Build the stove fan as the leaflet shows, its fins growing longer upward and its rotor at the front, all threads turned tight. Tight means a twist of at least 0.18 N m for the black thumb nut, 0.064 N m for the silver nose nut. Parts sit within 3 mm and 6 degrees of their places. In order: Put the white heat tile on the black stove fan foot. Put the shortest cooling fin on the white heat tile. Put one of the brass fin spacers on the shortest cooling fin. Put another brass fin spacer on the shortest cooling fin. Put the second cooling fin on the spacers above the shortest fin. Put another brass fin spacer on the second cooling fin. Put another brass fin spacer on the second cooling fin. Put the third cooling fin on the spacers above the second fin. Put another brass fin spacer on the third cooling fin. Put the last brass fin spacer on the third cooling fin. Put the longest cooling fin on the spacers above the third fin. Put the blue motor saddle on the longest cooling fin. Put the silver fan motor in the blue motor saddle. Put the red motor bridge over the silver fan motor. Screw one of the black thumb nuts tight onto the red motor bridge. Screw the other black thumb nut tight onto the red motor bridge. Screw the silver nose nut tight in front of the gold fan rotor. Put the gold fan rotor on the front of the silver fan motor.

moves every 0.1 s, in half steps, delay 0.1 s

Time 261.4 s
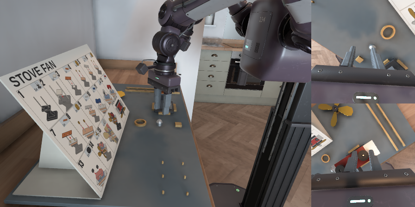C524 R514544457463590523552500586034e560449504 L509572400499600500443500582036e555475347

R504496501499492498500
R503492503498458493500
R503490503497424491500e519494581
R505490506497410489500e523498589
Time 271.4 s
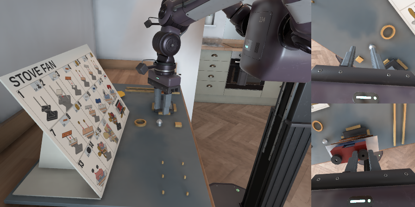C524 R515545456500600500528500596025e554458519 L509572400499600500443500582036e555475347

R502500501502612501500e500498492
R502500501502612501500e498502493
R502500501502612501500e498498491
R502500501500612500500e495502494
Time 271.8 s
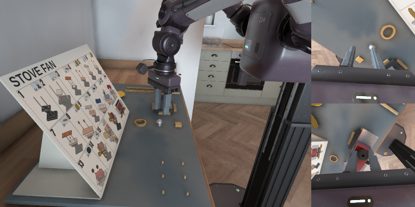C524 R515545456500600501591500542025e555458518 L509572400499600500443500582036e555475347

R502500501500612500500e498500493
R502500501500612500500e498500493
R502500501500612500500e498502493
R502500501500600500500
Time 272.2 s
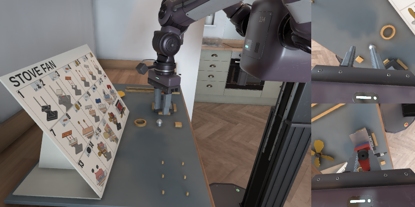C524 R515545456500600500591500458025e555457518 L509572400499600500443500582036e555475347

R502500501500560500500
hold
hold
R502500501500500500510
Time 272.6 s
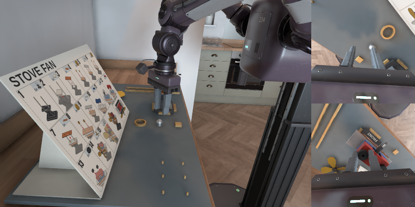C524 R515545456501600500569500428025e554459518 L509572400499600500443500582036e555475347

R502500501500500500507
hold
hold
hold
R504498501500470500500
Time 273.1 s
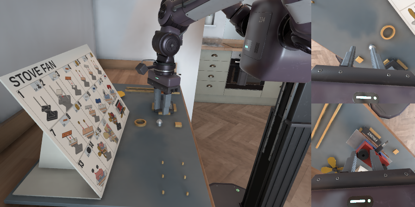C524 R515545456501600500569500428032e554459518 L509572400499600500443500582036e555475347

R503498503500424500500e510480486
R503498503500396500500
R504498501500390500500
R502500501500388500500e516478482
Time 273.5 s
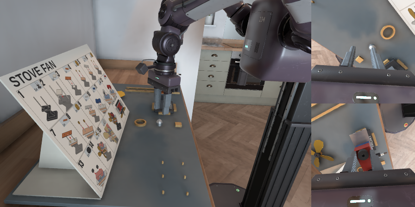C524 R515545456501600501598500479032e556455517 L509572400499600500443500582036e555475347

R502500501500388500500
R503498503500388500500
R503498503500388500500e518478482
R501498502498390499500
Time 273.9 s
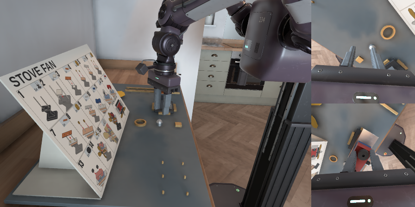C524 R515546456500600501580499560032e560451514 L509572400499600500443500582036e555475347

R502498501498390499500
R504500501500388500500
R501498502500388500500
R501498502500388500500e501498496
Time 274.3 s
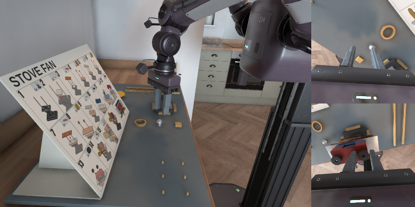C524 R515546456500600501507499600032e564446510 L509572400499600500443500582036e555475347

R504498501498388499500e492506506
R503500503498390499500e496504501
R501500502500390500500e496504499
R502498501500388500500e494506498
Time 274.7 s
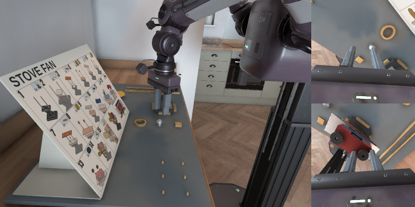C524 R515546456500600500430500571032e565445510 L509572400499600500443500582036e555475347

R504498501500388500500e497502497
R504500501500388500500e497500497
R504500501500388500500e494504498
R501498502498388499500e497504497
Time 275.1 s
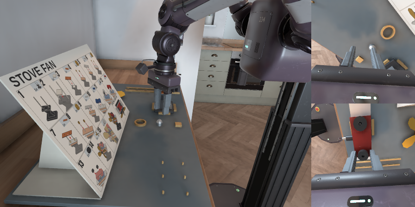C524 R515545456500600500400500504032e565445510 L509572400499600500443500582036e555475347

R501498502498390499485e498502493
R501498502500420500500
R503500503500464500500
hold
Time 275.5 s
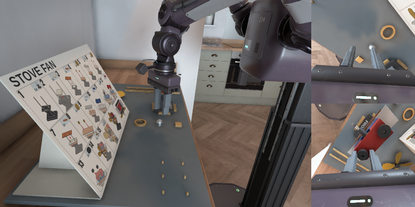C524 R515545456501600500427500432025e565445510 L509572400499600500443500582036e555475347

R502498501500500500500
R502498501500530500500
R502498501500576500500
R502498501500604500500
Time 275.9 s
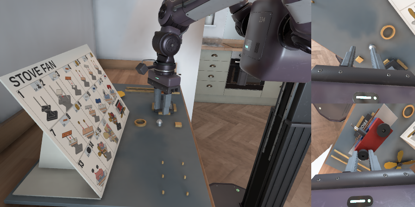C524 R515545456500600500417500444025e565445510 L509572400499600500443500582036e555475347

R502498501500612500500
R502498501500612500500
R502498501500612500500
R502498501500612500500
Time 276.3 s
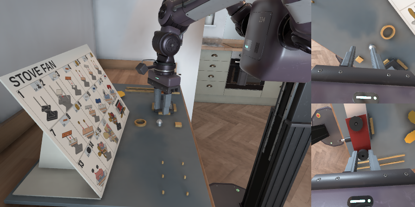C524 R515546456500600500403500526025e560450515 L509572400499600500443500582036e555475347

R502498501499612502500
R502498501499612502500e482522505
R502498501500612500500
R502500501502614501500
